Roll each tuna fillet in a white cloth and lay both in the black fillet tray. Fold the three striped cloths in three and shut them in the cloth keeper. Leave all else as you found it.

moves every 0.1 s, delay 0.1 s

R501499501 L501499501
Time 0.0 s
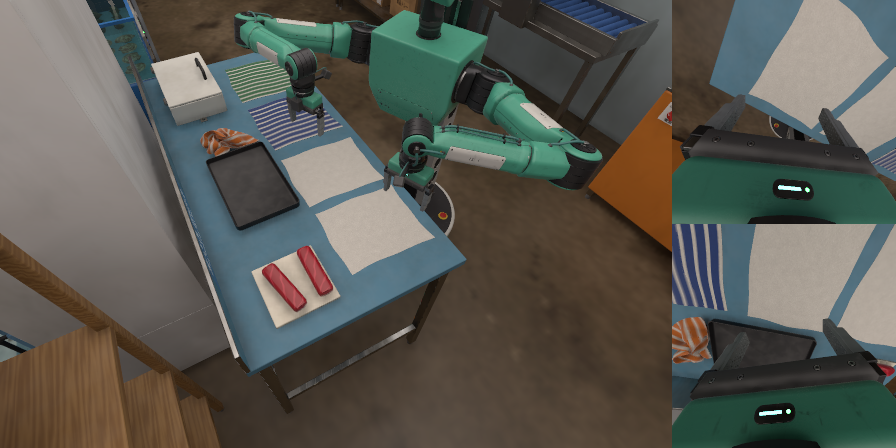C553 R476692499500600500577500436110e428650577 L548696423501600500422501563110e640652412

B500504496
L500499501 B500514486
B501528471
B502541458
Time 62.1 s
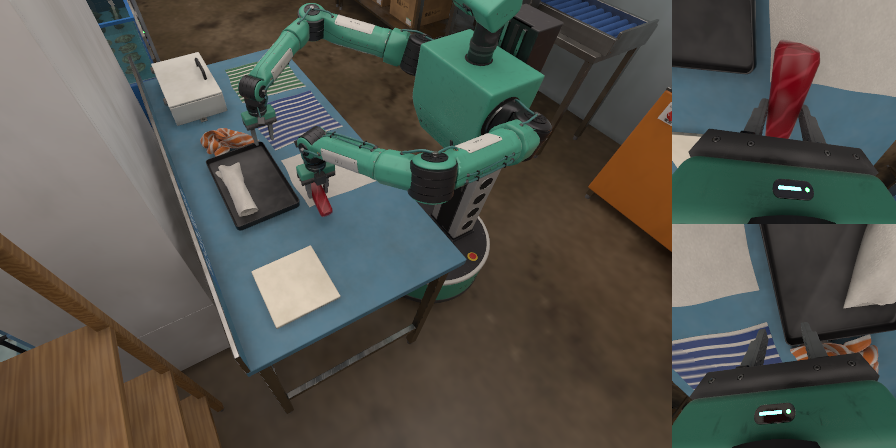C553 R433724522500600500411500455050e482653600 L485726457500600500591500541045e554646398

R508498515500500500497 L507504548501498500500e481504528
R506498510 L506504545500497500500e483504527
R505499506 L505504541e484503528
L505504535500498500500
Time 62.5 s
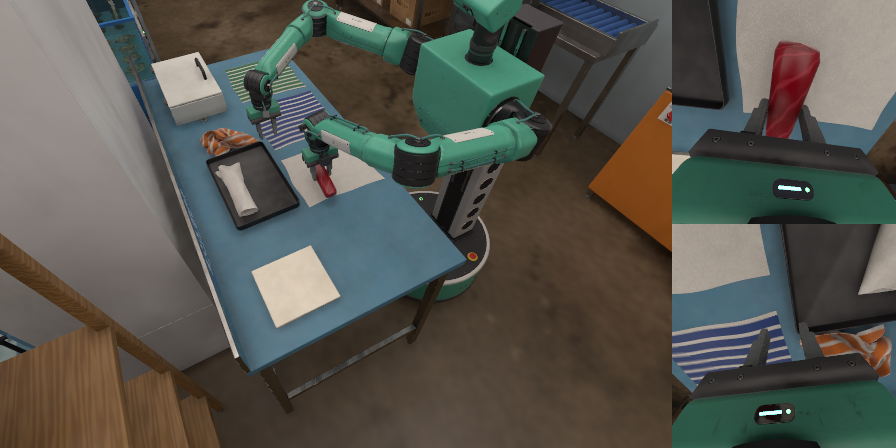C553 R436723528500600499411499454044e485653607 L488728478500600500590500544045e546647410

L504504529
R501498499 L504504521
L503504515
L503506511
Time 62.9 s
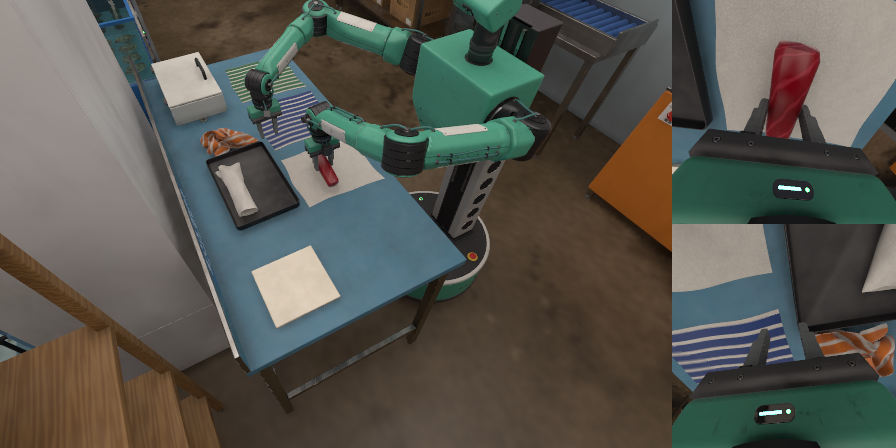C553 R436724529500600499411500454044e485654608 L489731491500600500589500546045e542648419

L503507510
L502508509
L502507507
L502505504
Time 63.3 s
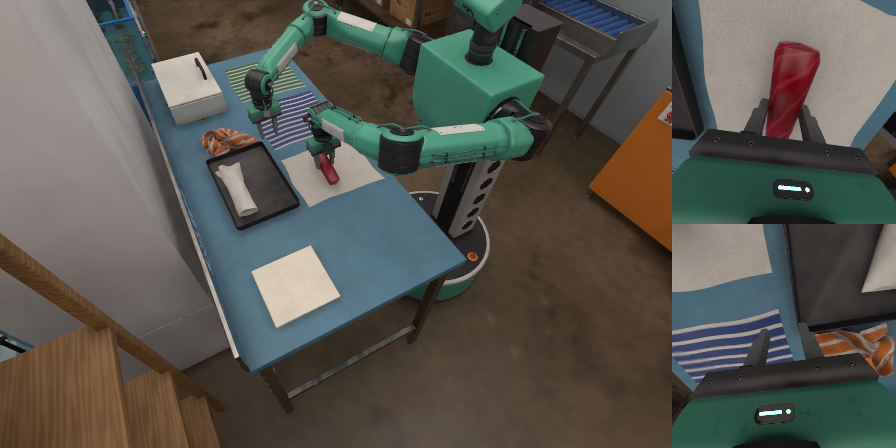C553 R436723529500600500411500454044e485654608 L490734496500600500589500546045e540650423

L502503503
hold
hold
hold
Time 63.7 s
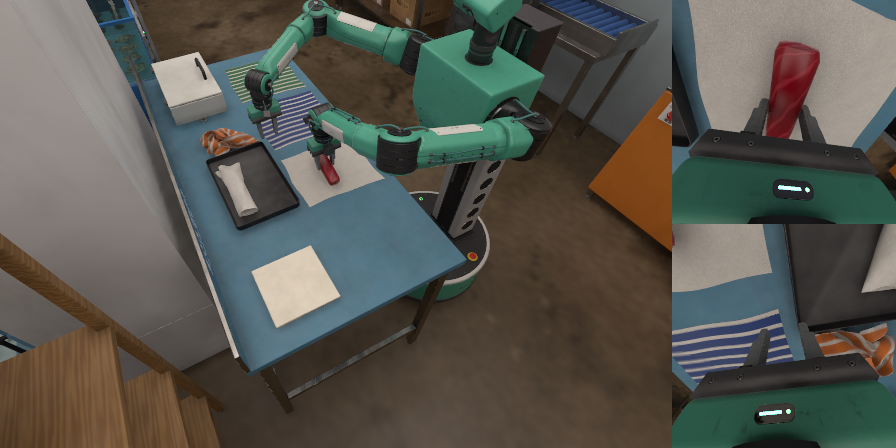C553 R436723529500600500411500454044e485654608 L490736497500600500589500546045e539652424

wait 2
R501498499 L501499498
R501498498 L501499497
Le500498501
L501498499
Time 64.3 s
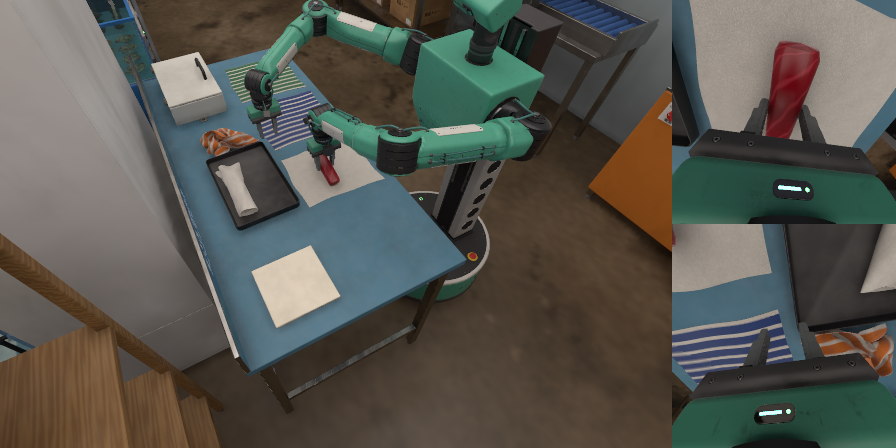C553 R436723528500600500411500454044e485653608 L490737497500600500589500546045e539652423

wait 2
R501499500
L501499500
L501501500
L501503500
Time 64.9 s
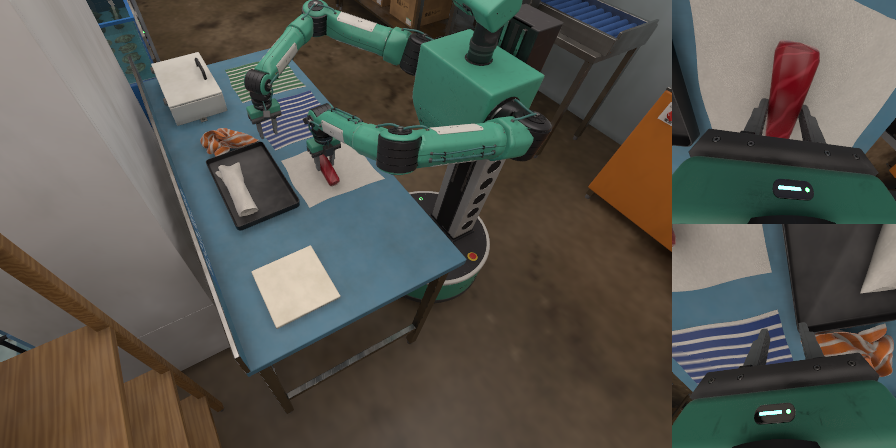C553 R436723528500600500411500454044e485653608 L490737497500600500589500546045e539651424

L501504500
L501504500
L501504501
L502504501
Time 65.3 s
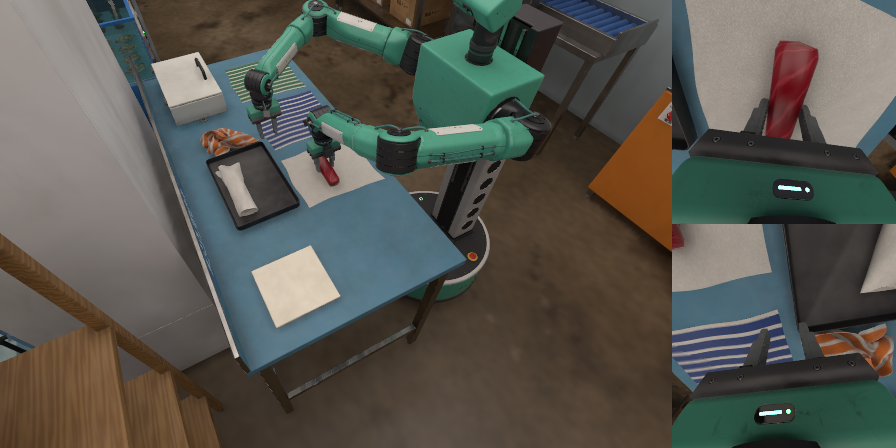C553 R436723528500600500411500454044e485653608 L490739497500600500589500546045e539652424

L502503500
hold
hold
L501499500
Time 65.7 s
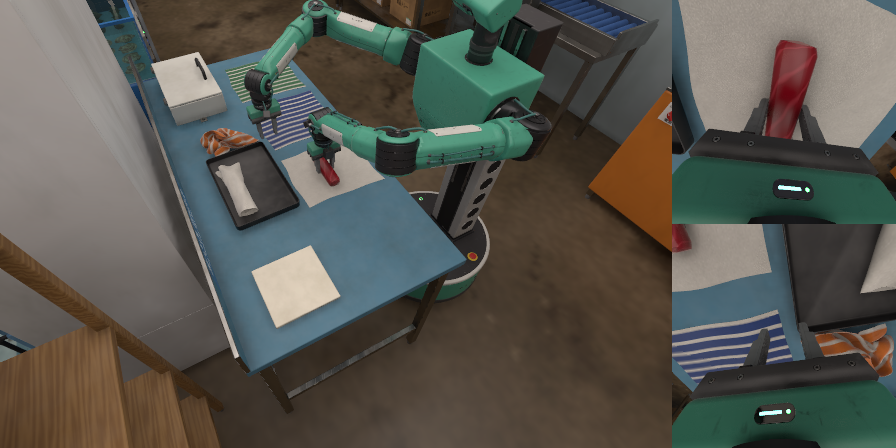C553 R436723528500600500411500454044e485653608 L490740497500600500589500546045e539654424

hold
hold
hold
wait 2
R502499499 L501499499500500500517
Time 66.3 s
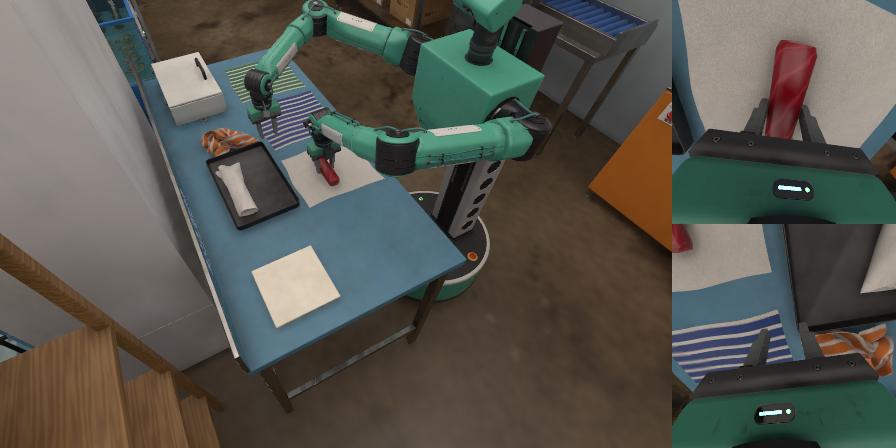C553 R436723528500600500411500454044e485653608 L490741497500600500589500546045e539654424

R503499499
R503499499
R503499499 L502495500
R503499498 L502491500
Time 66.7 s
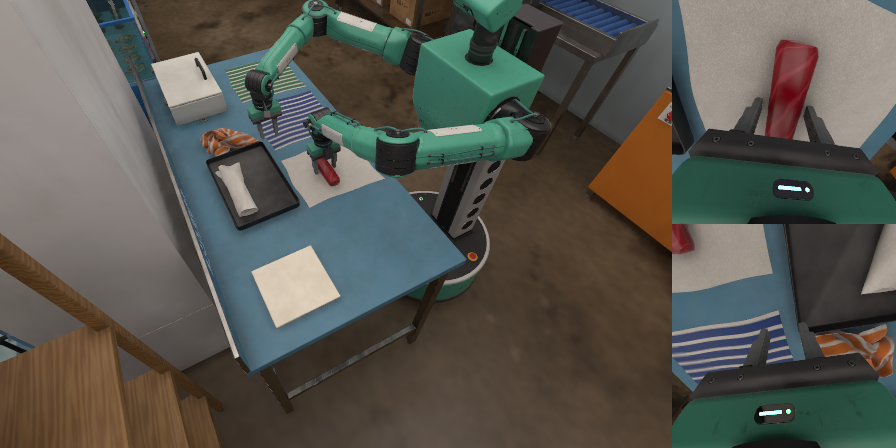C553 R437723528500600500411500454044e485654608 L490741497500600500589500546062e539654424

R504499498 L501486499
R505499497 L501482499
R505499497 L501479499
R505499497 L502480498e502489500
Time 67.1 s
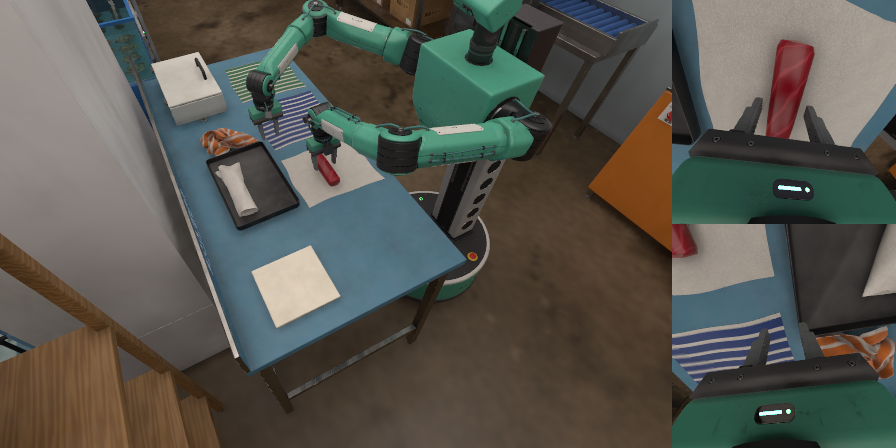C553 R438724527500600500411500454044e485654607 L490734497500600500589500546062e540651424

R506500496 L502485498
R507500494 L501489498500500500497
R510501492 L500494495500500500496
R513501489 L498497490500499500497
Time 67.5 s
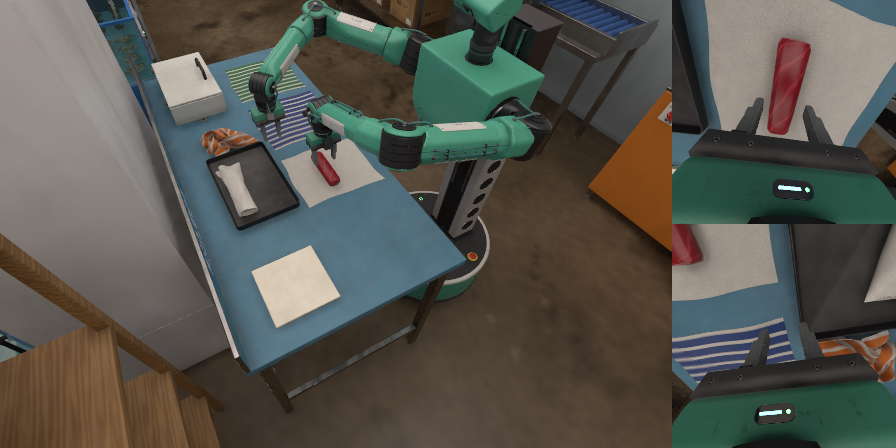C553 R440724525500600500411500454044e484654607 L490729496500600500589500546058e541647423

R515502487 L497499483
R517502485 L495500478500500500497
R518502484 L494501474
R518502484 L493500471500500501497e506502485
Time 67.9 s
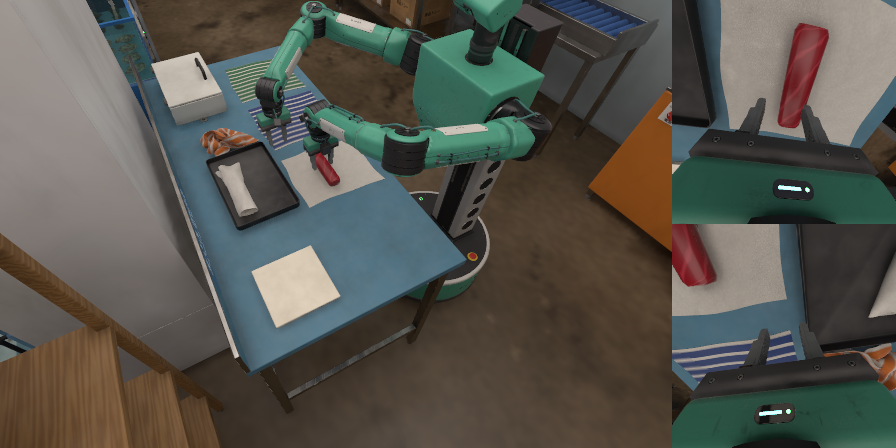C553 R447726519500600500411499454044e483654604 L488729489501600500589500546053e542648419

R517503485 L492500470e507501485
R517504485 L492500470500500500497e507502486
R516504486 L493501472
R514504488 L493501474500500500497
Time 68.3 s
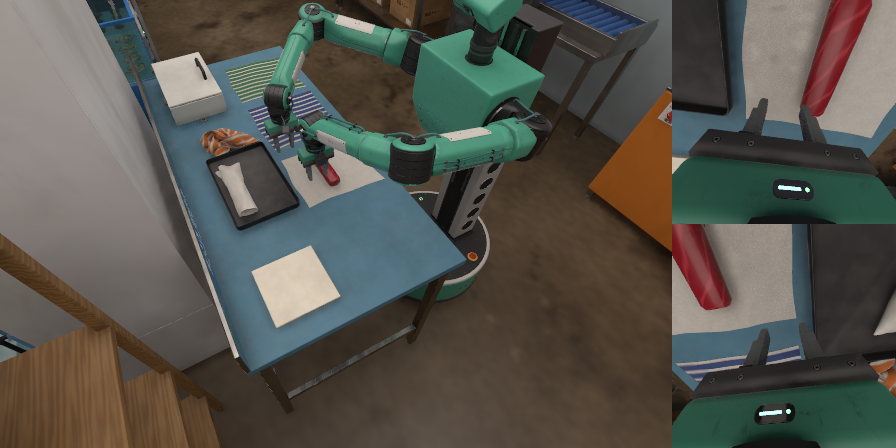C553 R453728513500600500411500454044e482654600 L484729476501600500589500546047e545648412

R511505490 L494501479
R509506492e497500490 L496501485
R506507495 L497504490
R504509497 L498509493
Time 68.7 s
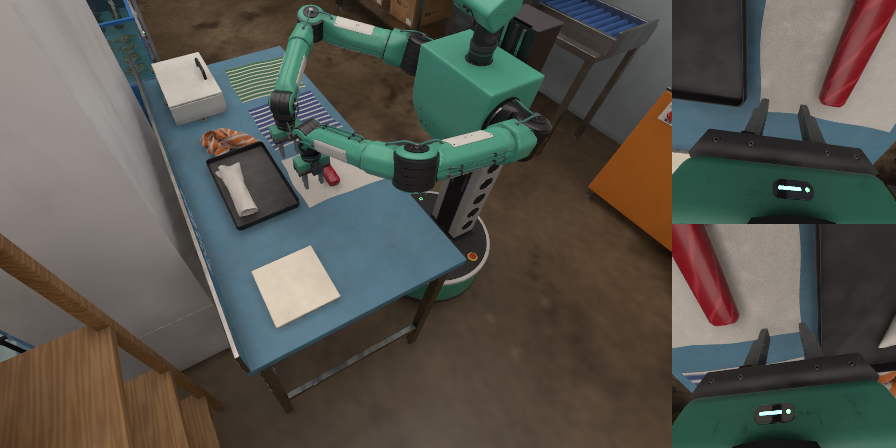C553 R457730509500600500411500454044e481654597 L481730468501600500589499546044e547650408

R504512498 L499513496
R504513498 L500515496
R503510498 L500513497
R502506498 L501510498
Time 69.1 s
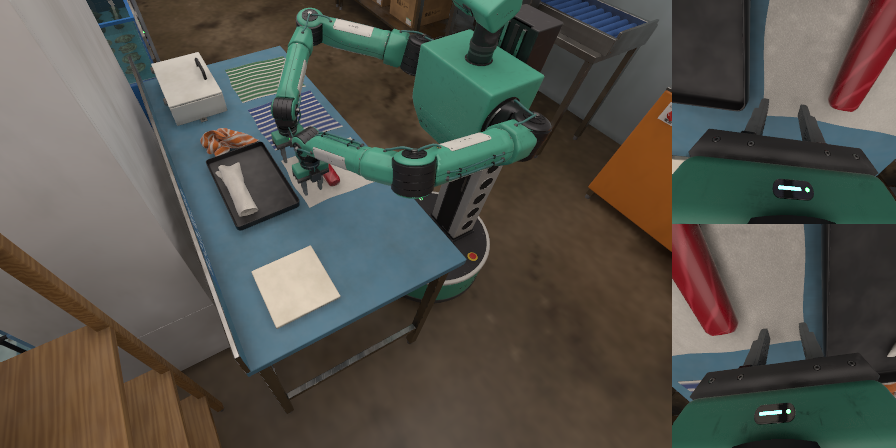C553 R458736508500600500411500454044e480656596 L480736466501600500589499546044e547653407

R502503499 L501504499
L501500499
hold
hold
R500500499 L501501500
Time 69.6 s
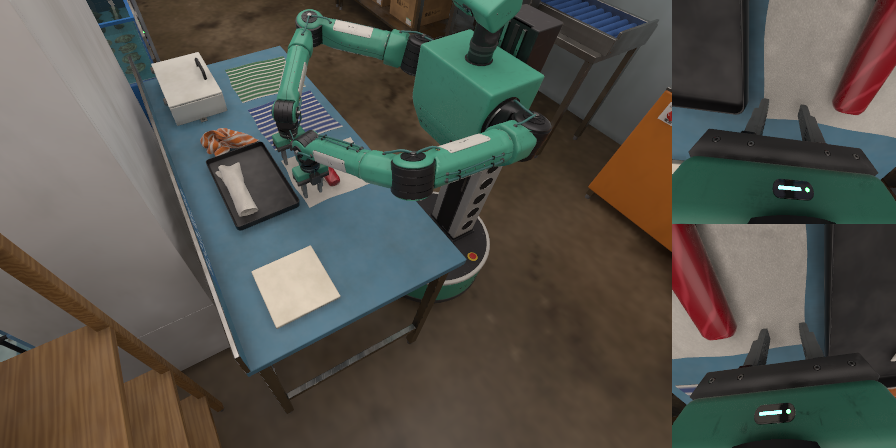C553 R459737508500600500411500454044e480657595 L480738466501600500589500546044e547655407

R500502499 L501503500e498501503
R500504499 L501506500
R501505500 L501506500
R501506500 L502507500
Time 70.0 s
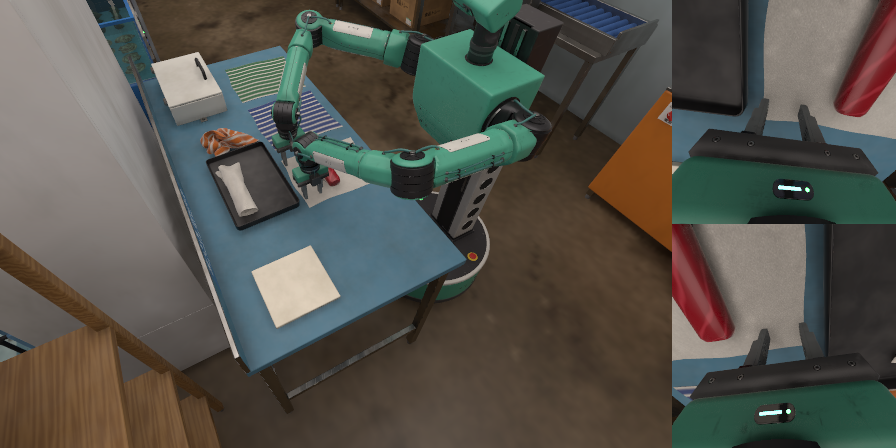C553 R458739507500600500411500454044e479657595 L480740466501600500589500546044e546655407

R500505499 L502506500
R500504499 L502505500
R501503499 L501503499
R501501500
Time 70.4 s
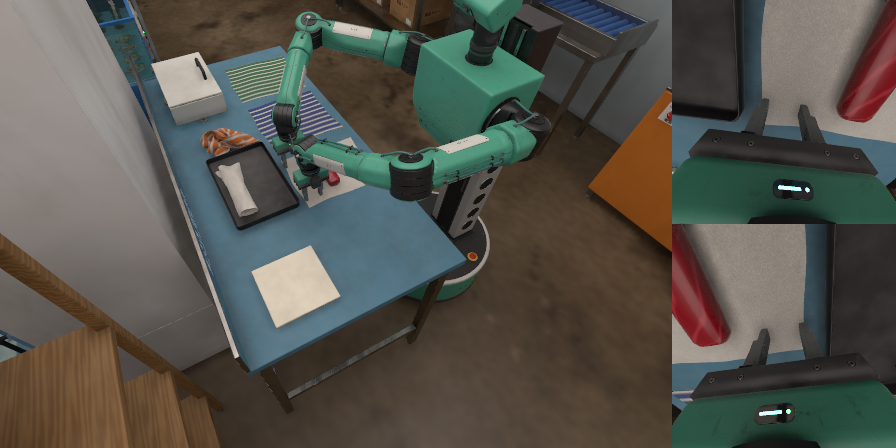C553 R458741507500600500411500454044e479659594 L480743466501600500589500546044e546657407

hold
hold
R502500500501500500495 L502501500500500500496
R503500501501500500490 L503501501500500500491
